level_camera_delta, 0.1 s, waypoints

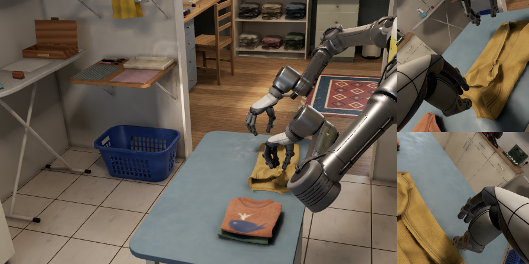R 209 790 1668, 0 100 0, -98 0 -19, 37, tips 14 24 134, 25 77 136, 6 78 136, -11 79 131. L 241 800 1408, 0 100 0, 73 0 -68, 16, tips 16 -35 134, 24 -67 136, 7 -67 135, -11 -68 132. Base. Camera 1703, -2 42 91, 100 5 0

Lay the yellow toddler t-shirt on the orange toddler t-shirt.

R495500485500499500491t501510498i500495499m500497499r500496500 L504500500502498501514t499507500i500493500m500493500r500493500 B500500500
